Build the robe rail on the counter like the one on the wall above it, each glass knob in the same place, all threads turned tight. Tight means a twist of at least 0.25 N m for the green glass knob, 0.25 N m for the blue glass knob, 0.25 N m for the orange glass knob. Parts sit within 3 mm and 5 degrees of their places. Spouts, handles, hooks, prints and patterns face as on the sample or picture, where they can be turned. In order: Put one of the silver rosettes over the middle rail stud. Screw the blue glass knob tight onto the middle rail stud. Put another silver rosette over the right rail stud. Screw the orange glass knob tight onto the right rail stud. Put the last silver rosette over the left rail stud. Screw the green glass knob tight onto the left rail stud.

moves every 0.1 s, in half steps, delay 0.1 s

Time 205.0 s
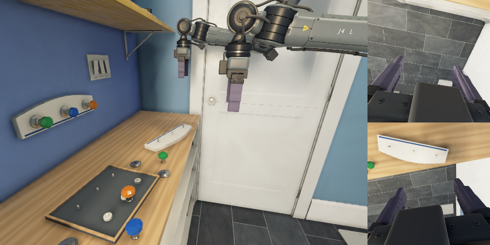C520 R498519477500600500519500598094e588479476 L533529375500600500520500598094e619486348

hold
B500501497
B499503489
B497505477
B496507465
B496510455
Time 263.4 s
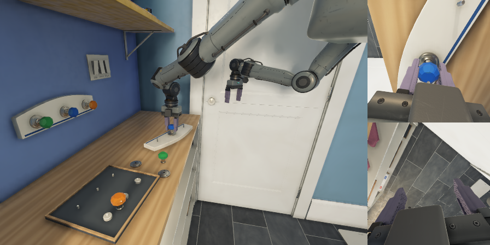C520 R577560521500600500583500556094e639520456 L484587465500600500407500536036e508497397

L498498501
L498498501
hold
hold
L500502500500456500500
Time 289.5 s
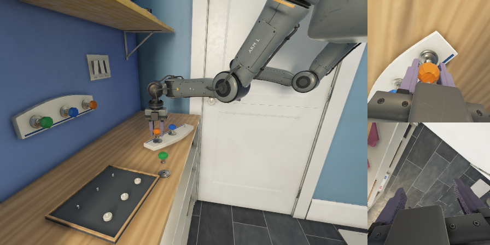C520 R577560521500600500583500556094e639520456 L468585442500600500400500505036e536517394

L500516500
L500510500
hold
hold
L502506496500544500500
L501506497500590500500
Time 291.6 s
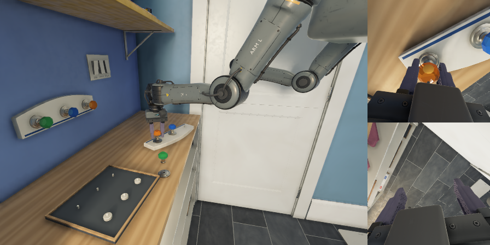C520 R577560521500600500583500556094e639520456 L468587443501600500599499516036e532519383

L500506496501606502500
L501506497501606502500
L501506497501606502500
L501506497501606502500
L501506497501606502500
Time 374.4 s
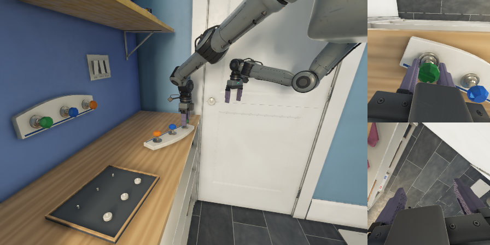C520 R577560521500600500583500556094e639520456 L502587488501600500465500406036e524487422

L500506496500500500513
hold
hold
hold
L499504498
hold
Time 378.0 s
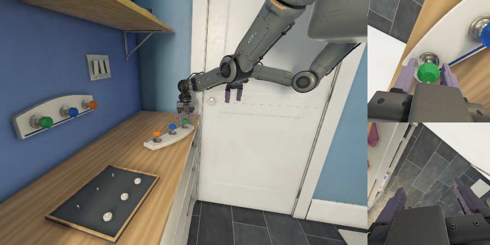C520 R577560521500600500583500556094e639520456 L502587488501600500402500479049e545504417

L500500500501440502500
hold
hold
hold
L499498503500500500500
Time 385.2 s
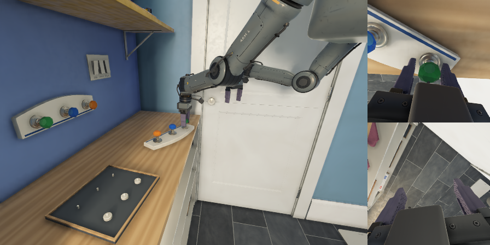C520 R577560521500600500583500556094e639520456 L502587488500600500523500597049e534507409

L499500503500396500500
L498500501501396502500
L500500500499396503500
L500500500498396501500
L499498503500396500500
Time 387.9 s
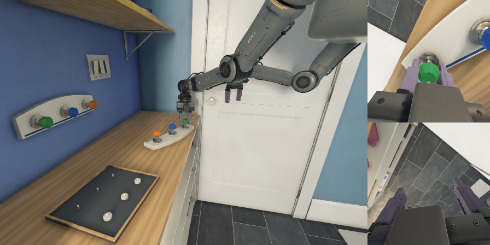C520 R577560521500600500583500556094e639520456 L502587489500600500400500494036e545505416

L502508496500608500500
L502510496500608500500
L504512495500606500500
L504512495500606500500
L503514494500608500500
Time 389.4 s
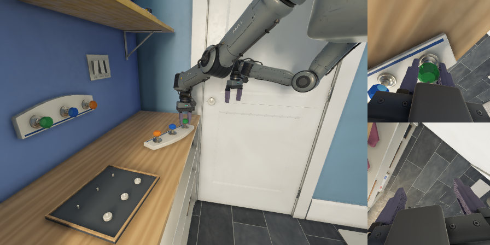C520 R577560521500600500583500556094e640519456 L502587489500600500599500517036e527499413

L506526485498606501500
L504526486498606501500
L504526486498596501500
L504526486498584501500
L504526486498566501500
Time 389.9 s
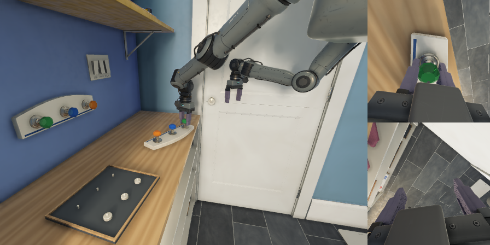C520 R577560521500600500583500556094e640519456 L502587489500600501571500429036e524491418

L504526486498548501500
L504526486498530501500
hold
hold
L505514488498504501516
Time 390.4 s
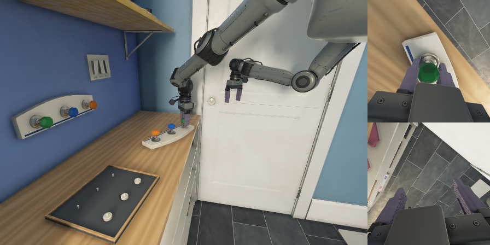C520 R577560521500600500583500556094e639520456 L502587489501600501541500409036e524488421

L502502492
L502500495
hold
hold
L500498500
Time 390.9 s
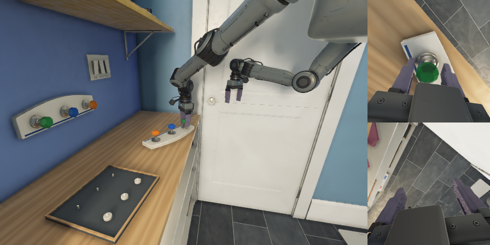C520 R577560520500600500583500556094e639520456 L502587488500600500540500408052e524489420

hold
hold
hold
hold
R500498500 L500496500
R500486500e500486500 L500484500e499488498
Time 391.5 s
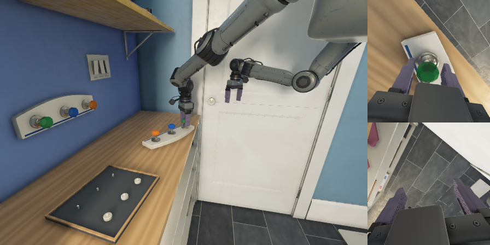C520 R577560521500600500583500556094e639519456 L502587488500600500540500408052e524489420

R500468500e500468500 L500470500e499470498
R498454501e500458500 L501456502e498460497
R500450500e500458500 L500450500e495460496
R500454500e500460500 L499454498e495460496
R500460500e500460500 L500460500e499460498
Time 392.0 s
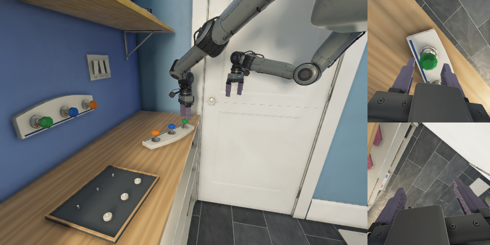C520 R577549521500600500583500556094e639511456 L502576489500600500540500408052e523481420

R500462500e500460500 L503462501e500460500
R500462500e500460500 L502462499e500460500
R500464500e500460500 L500462500e500460500
R500472500e502460499 L500470500e505458504
R500486500e502474499 Le506472506
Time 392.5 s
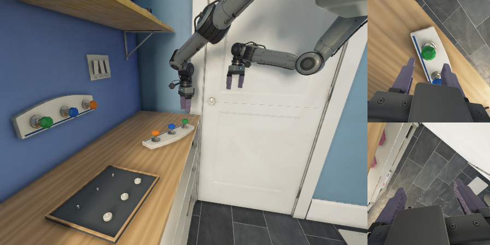C520 R577539521500600500583500556094e639500456 L502565489500600500540500408052e523470419

hold
hold
hold
L498498501
hold
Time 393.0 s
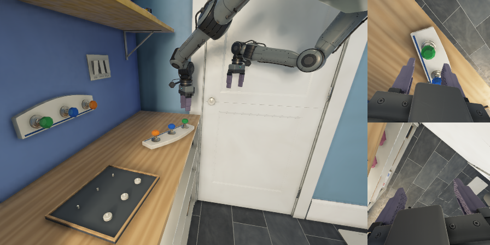C520 R577538521500600500583500556094e640497456 L502565489500600500540500408052e524467420

hold
hold
hold
hold
hold
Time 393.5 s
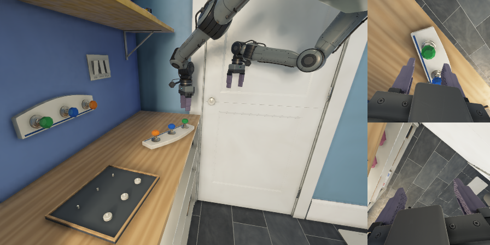C520 R577538521500600500583500556094e640497456 L502565489500600500540500408052e524466420

hold
hold
hold
hold
hold
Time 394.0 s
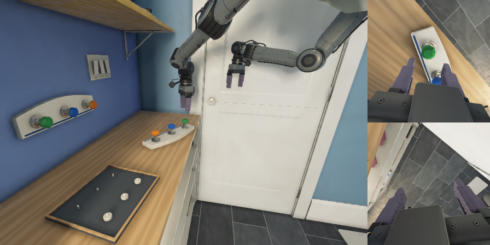C520 R577538521500600500583500556094e640497456 L502565489500600500540500408052e524466420

done
